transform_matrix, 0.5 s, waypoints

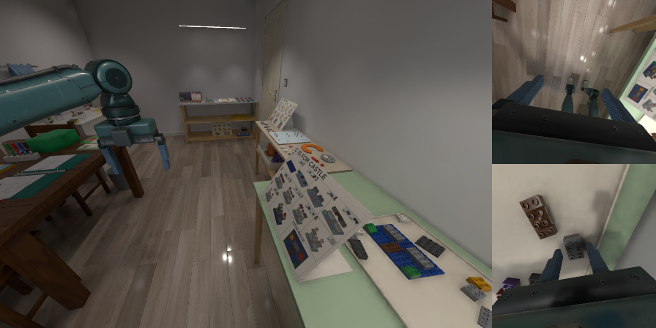R -19 -744 42, 0 0 -100, 40 -92 0, 46. L 533 184 345, 0 0 -100, 0 -100 0, 110. Base. Camera 118 -17 571, 85 -16 -51, -19 -98 0
right matrix: 0.918 0.397 -0.004 -0.019 0.397 -0.918 -0.003 -0.744 -0.005 0.001 -1.000 0.042; gripper: 0.046
left matrix: 1.000 0.000 0.000 0.533 0.000 -1.000 0.000 0.184 0.000 0.000 -1.000 0.345; gripper: 0.110
base: 0.000 0.000 0.000

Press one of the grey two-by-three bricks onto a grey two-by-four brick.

right matrix: 0.917 0.399 -0.003 -0.020 0.399 -0.917 -0.002 -0.745 -0.004 0.000 -1.000 0.023
left matrix: 1.000 0.000 -0.001 0.533 0.000 -1.000 0.000 0.184 -0.001 0.000 -1.000 0.345
